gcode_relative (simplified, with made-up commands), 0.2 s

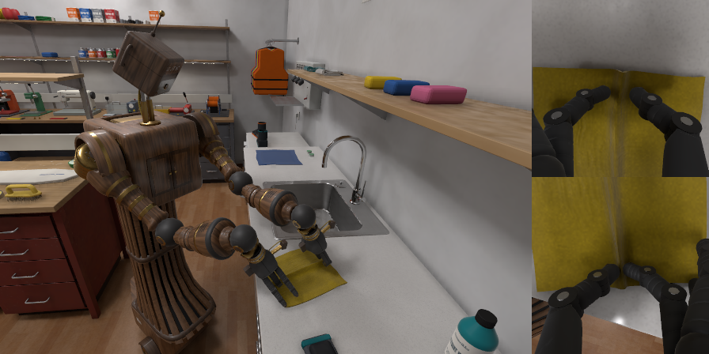R 700 -1 933, 20 43 -88, 91 -40 1, 3, tips 0 -10 144, 23 83 143, 0 10 147, -23 85 142. L 774 175 940, 18 39 -90, 90 -43 -1, 20, tips 0 19 145, 23 -99 132, 0 -18 146, -23 -100 131. Camera 1066 -533 1609, -56 71 -43, 78 63 2

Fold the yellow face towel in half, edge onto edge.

T1 G91 G1 X0.0 Y0.0 Z0.0 A0.0 B0.0 C0.0 S0.0
T1 M100 (index) 0.0 -3.7 2.7
T2 G91 G1 X2.3 Y-1.3 Z1.8 A-0.3 B0.9 C-1.8 S28.1
T2 M100 (thumb) 0.0 -2.4 0.0
T2 M100 (middle) 0.0 0.9 -0.7
T2 M100 (ring) 0.0 -1.2 -1.2
